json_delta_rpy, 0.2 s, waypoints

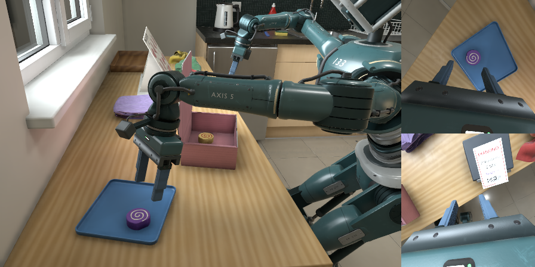R 458 -277 152, 25 0 -97, -1 -100 0, 50. L 534 511 108, 17 16 -97, 73 -68 1, 66. Base. Camera 332 1013 488, 17 -88 -43, -98 -21 4

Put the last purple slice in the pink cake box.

{"right": {"position": {"x": 0.1, "y": 0.0, "z": -0.1}}, "left": {"position": {"x": 17.0, "y": 21.8, "z": -30.0}, "rotation": {"roll": 0.5, "pitch": -0.5, "yaw": 2.5}}, "base": {"forward": -0.1, "left": 0.0, "turn_left": 0.0}}
